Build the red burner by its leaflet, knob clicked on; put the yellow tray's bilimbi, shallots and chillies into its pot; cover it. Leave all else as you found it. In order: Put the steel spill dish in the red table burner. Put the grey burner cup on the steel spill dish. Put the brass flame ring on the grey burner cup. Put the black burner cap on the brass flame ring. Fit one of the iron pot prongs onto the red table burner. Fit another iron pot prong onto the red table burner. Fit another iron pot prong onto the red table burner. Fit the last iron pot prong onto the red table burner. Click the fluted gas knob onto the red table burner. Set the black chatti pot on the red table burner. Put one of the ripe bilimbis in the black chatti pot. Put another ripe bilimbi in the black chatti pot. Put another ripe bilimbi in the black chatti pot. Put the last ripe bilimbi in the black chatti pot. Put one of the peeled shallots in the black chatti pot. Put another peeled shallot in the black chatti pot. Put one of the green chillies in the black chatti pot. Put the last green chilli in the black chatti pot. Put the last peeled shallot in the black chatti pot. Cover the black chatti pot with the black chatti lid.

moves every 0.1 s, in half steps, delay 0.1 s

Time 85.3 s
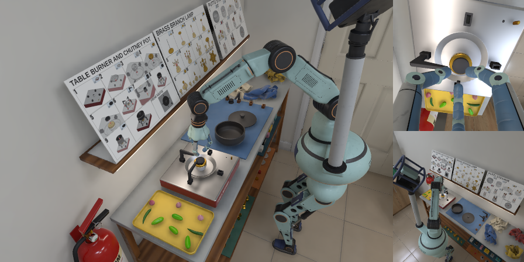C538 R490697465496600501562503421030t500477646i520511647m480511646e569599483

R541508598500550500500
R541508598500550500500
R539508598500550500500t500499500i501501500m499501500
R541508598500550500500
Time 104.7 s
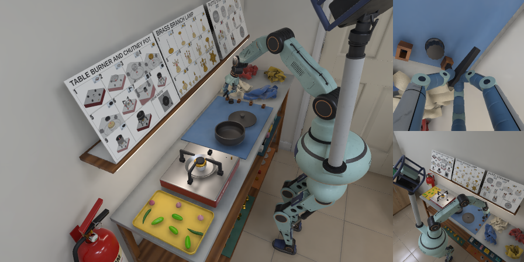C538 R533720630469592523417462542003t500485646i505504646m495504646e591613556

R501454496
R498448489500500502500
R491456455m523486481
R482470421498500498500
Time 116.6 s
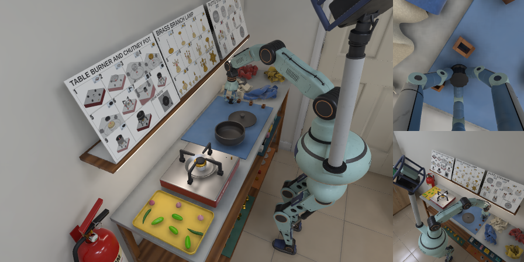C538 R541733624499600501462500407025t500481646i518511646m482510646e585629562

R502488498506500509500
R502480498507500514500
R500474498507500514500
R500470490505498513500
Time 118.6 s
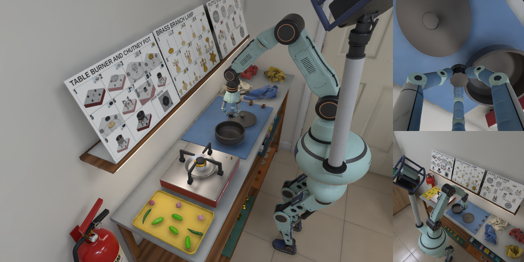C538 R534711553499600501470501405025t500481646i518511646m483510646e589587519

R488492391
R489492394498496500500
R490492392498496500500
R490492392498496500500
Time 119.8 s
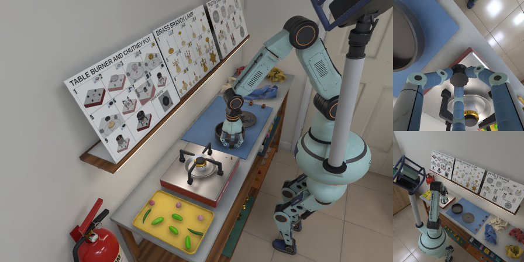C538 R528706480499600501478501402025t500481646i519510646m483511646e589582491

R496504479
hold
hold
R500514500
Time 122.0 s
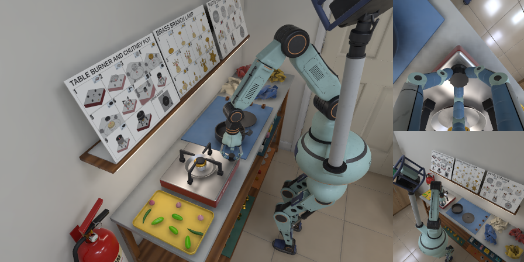C538 R527718473499600499478499402025t500481645i518510646m483511646e580588488

R500508500
R500502500
R500498500
R500494500
R500492500
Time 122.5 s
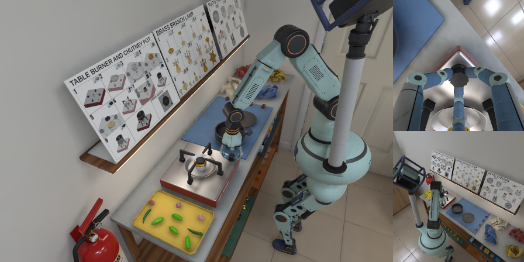C538 R527718473499600499478499402024t500481645i518511646m483510646e580588488

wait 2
Rt500515493i480488489m520488489
Rt500499500i499500500m501500500
Rt500498500i502501500m498501500
Rt500496499i503502499m497502499
Rt500494500i505503499m494503499
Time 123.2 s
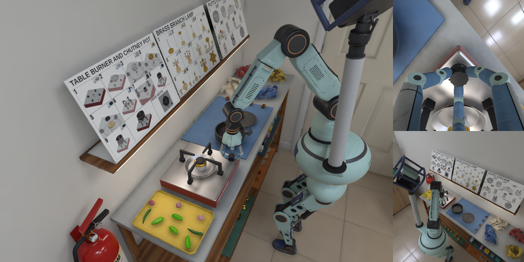C538 R527717473499600499478499402029t500479646i521512647m481511647e581588488

Rt500493501i505503500m494503500
Ri503502501
Ri501501500
hold
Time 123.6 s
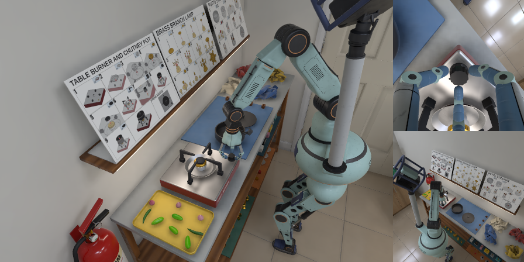C538 R527717473499600499478499402042t500471647i525515647m475514646e581588488

hold
R500476500
R500448500
R500432500
R500432502t500497500i503502500m497502500
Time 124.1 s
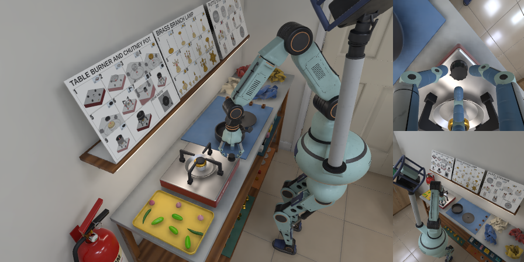C538 R527713473499600499478499402042t500471647i525515646m475515646e584585488

R500436508
R500448518t500494500i505503500m495503500
R501470525t500495500i504502500m496502500
R501490525t500494500i505503500m495502500
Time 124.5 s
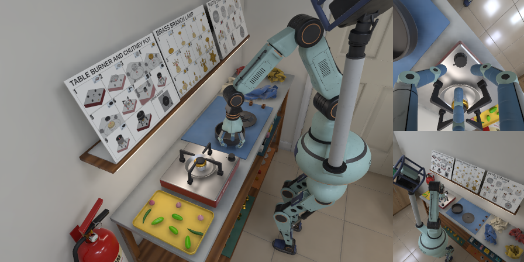C538 R527699475499600499479499402048t500468647i527516646m473516646e593580490

R501500525t500494500i505503500m495503500
R503500527t500495500i505503500m495503500
R503500527502500500500t500494500i506503500m494504500
R503500527t500495500i505503500m495503500
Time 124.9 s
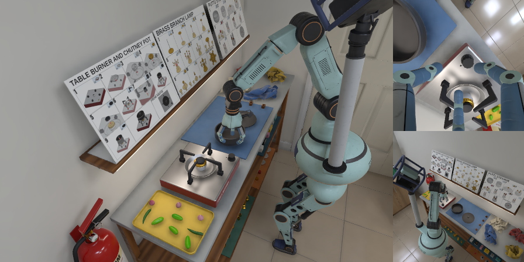C538 R527697480499600499478499402061t500461647i533519646m467519646e594579493

R501500527t500493500i506504500m494504500
R501500527
R501500527t500493500i507504500m493504500
R501500525
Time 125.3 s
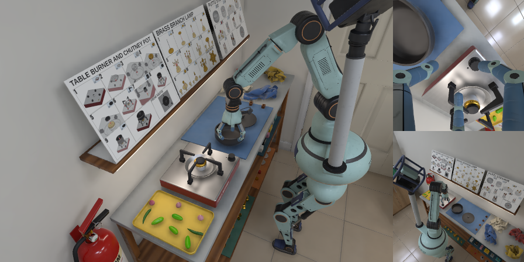C538 R528697487499600499478499402077t500453647i540524646m460523646e595579494

R503500527t500492500i507504500m493504500
R503500527t500495500i505502500
R501500527t500492500i507504500m493504500
R501502527t500495500
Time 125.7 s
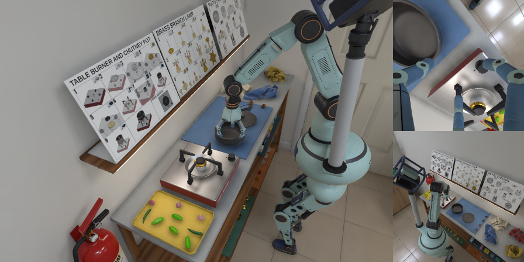C538 R528697492499600499479499402091t500446647i546527646m454527646e595579496

R503502525t500492500i507504500m493504500
R503502527t500496500i504502500m496502500
R501502527t500493500i507504500m493504500
R501504525t500497500i503502500m497501500
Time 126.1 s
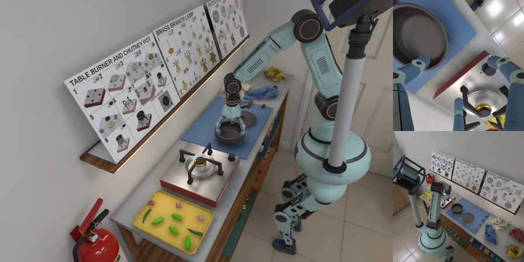C538 R528697499499600499479499402109t500437647i554531647m446531647e595579498

R503506525t500492500i507504500m493504500
R503506527t500496500i503502500m497502500
R503508527t500491500i508504500m492504500
R501508527t500497500i503502500m497502500
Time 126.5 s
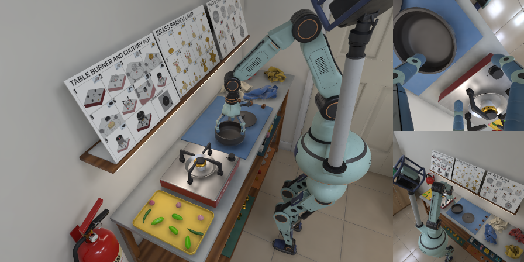C538 R529698504499600499479499402123t500430647i560535647m440535647e595579500

R501508527t500492500i508504500m492504500
R503508527t500497500i503502500m497502500
R503510527t500491499i507504499m493504499
R501510525t500496500i503502500m497502500
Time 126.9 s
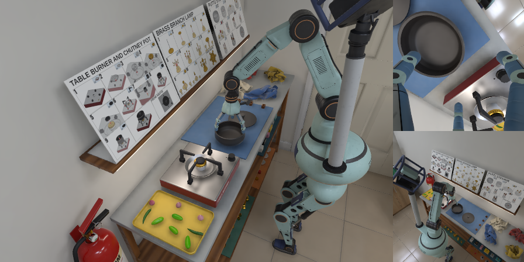C538 R529700510499600499479499402140t500423647i567539647m433539647e594580502

R501510525t500491497i507504497m492504497
R503510527t500497499i503502499m497502499
R503510527t500491495i508504495m493504495
R501510527t500496497i504502497m496502497
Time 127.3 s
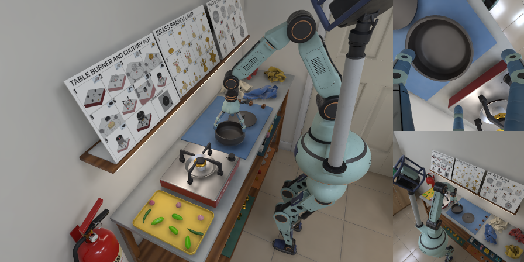C538 R529702516499600499479499402142t500415645i573542645m426542645e593581504

R501510527t500491494i508505494m492505494
R503510527t500499499i502501499m498501499
R503510525t500492494i508505494m492505494
R503512525t500498498i502501498m498502498
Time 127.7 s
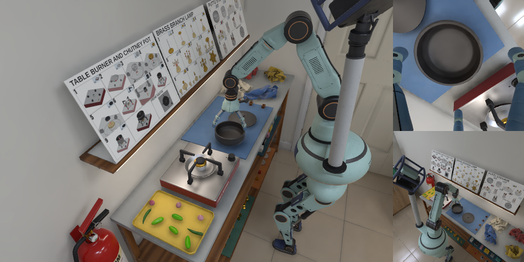C538 R530704522499600499479499402142t500407640i580546640m420546641e591582507

R501518523t500491493i508505493m492505493
R500524518
R500518510502500498500i505503496
hold
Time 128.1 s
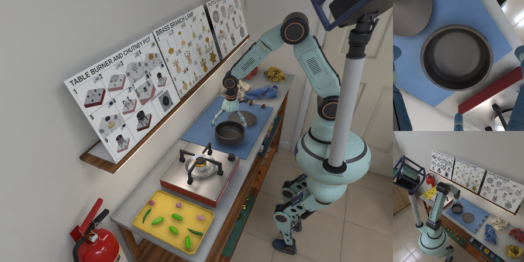C538 R530708527499600499478499402142t500400634i586550635m414550635e589584510

R500500500500500500500
hold
hold
R500522500
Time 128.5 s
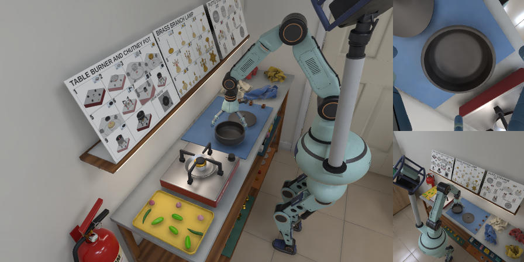C538 R530709527500600500479500402142t500398633i588551634m412551634e588585510

R500544500
R500550500
R500546500t500502501i499499501m501499501
R500540500
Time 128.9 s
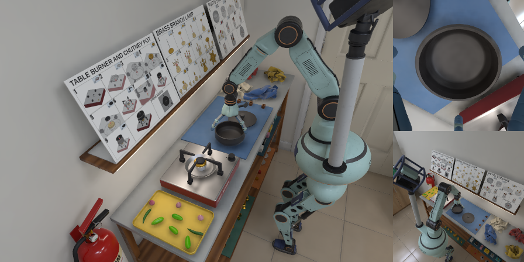C538 R530716527500600500479500402142t500398633i588551634m412551634e584588511

R500532500
R500516500
hold
hold
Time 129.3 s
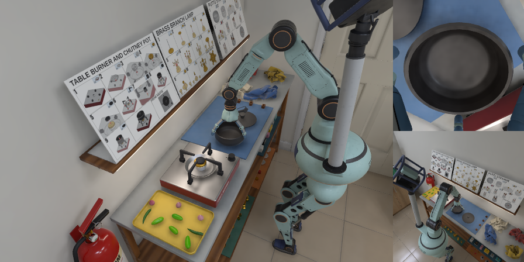C538 R530723528500600500479500402142t500399634i587550634m413550635e580591513

Rt500504504i495498503m505497504
Rt500510508i490495508m510494508
Rt500511508i491495507m511494508
Rt500512508i490494508m510494508
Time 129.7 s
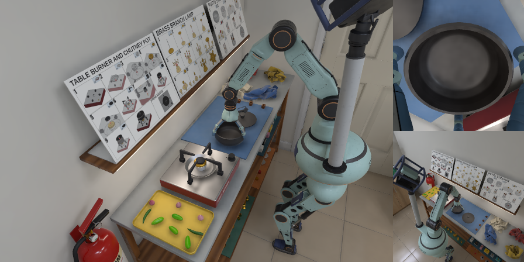C538 R530723528500600500479500402142t500406639i582548639m419547639e580591513

Rt500510506i490494506m503498502
Rt500503501i492495504m508496504
Rt500516505i474485509m526485509
Rt500529507i457475509m544475509
Rt500534508i452473508m548472508
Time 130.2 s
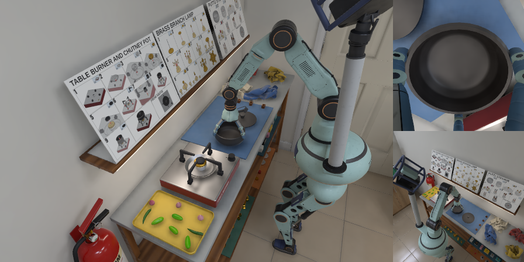C538 R530723528500600500479500402142t500410642i578546642m421545642e580591513

hold
hold
R500474498
R497446493
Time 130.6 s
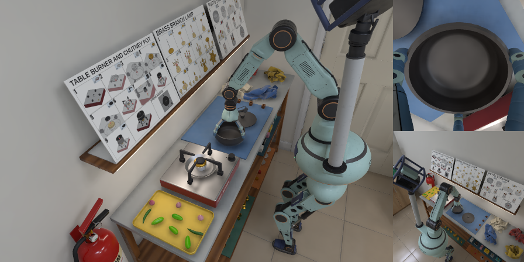C538 R530723527500600500479500402142t500411642i577544642m423544642e580591513

R483422474
R470410455
R463408443
R461412439
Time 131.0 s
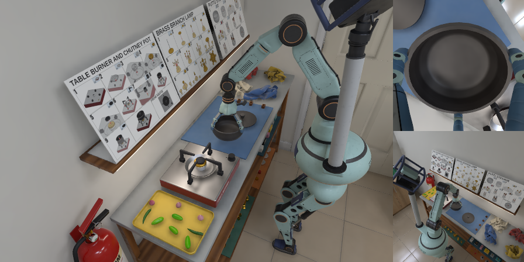C538 R527708522500600500478500402142t500411642i576544642m423544642e587585508

R460412437
R460416437
R454432427
R449454418
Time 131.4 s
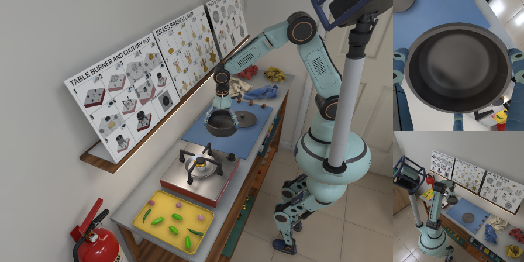C538 R517688506500600501478500402142t500411642i576544642m423544642e592581501

R443474411
R441490408
R442496406
R442498406
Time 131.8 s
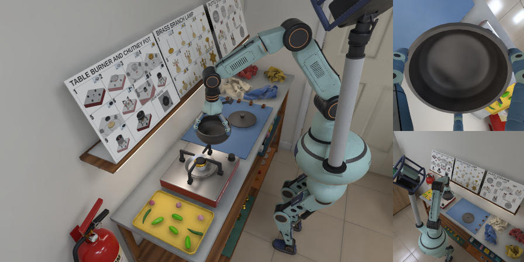C538 R505684486500600500478500402142t500411642i576544642m423544642e585585494

R443498409
R443498409
R452502423t500534507i455473507m548474507
R467508444
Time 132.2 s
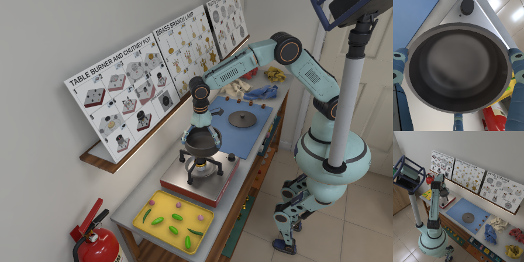C538 R493684466500600500479501402142t500411642i576545642m423544642e574594485

R483504472
hold
hold
R502496502500500502500
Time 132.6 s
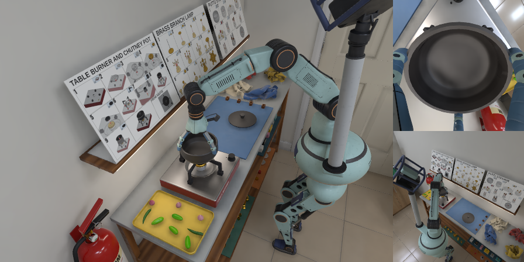C538 R489685461500600500479500402142t500411642i577544642m424544642e570598481

hold
hold
R502504502
R502512502498500500500
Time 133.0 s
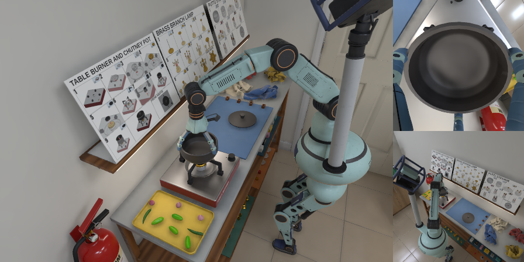C538 R489686461499600500479500402142t500411642i577544642m424544642e570598482

R502514500i454474508m546473507
R502512500t500525508i466481509m535480509
R502506500t500508503i489494505m511493505
Rt500499499i501500499m499501499
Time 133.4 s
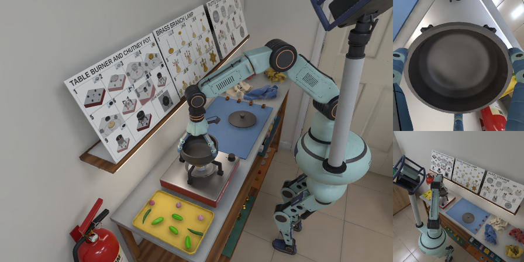C538 R489689461499600499479499402142t500411642i577544642m424544642e570599482

Rt500497498i503501498m498502498
Rt500496497i504502497m497502497
Rt500489491i510506492m490506492
Rt500491494m489506492
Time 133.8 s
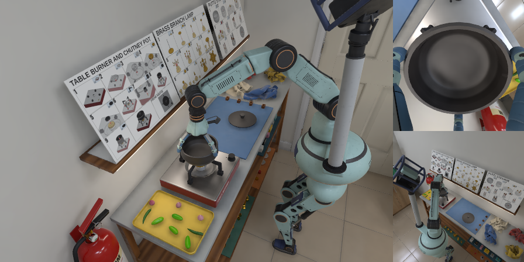C538 R490689461500600499479499402142t500407639i581546639m420546640e570599482

Rt500495497i504503497m495503496
Rt500500501m501500500
Ri498499501m502499501
Rt500501501m501499501
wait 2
R500472500
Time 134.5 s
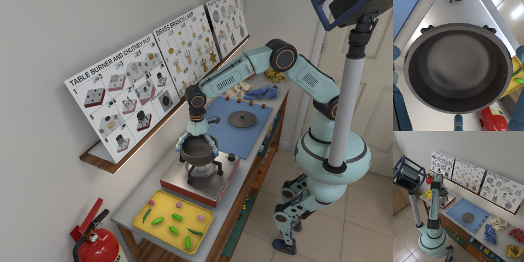C538 R490689461500600499479499402142t500400635i586549635m414550635e570599482

R500444500t500506504i496498504m504498504
R500438500t500512508i491495508m510495508
R500448500502500498500t500512508i491495508m510494508
R498468500t500510507i489494508m511494508
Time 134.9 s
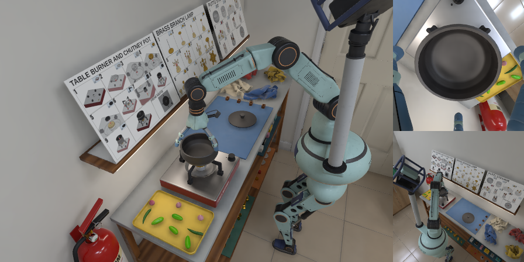C538 R490680461499600499479499402142t500406639i583548638m417548638e572596482

Rt500508504i489493505m511494505
Rt500508503i488493504m511494504
Rt500507501i490495501m510494501
Rt500505500i488494500m511493500
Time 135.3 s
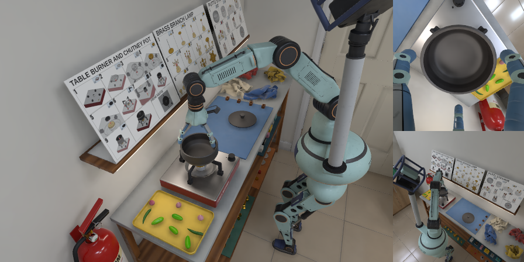C538 R490676461500600500479500402142t500418646i569540646m431540646e572596482

Rt500505500i490494500m510494500 B500501500
Rt500508500i490494500m510494500 B500504500
R500500500t500510500i489493500m511494500 B500508500
Rt500510500i489494500m510494500 B500512500
